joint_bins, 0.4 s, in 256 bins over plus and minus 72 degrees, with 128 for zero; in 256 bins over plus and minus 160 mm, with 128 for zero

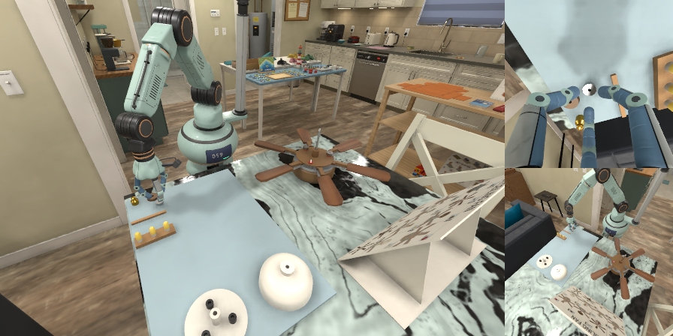R joints 44 31 100 8 43 1, 355 -355 56, 0 0 -100, 64 -77 0, 34, tips 0 -25 147, 22 12 147, -21 13 147. Torso joints 282. Base. Camera 1032 -368 574, -71 42 -57, 51 86 0

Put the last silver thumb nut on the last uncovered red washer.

128 133 129 129 122 127 60 128 128 128 128 128 128 128 128 128 128 128 128 128
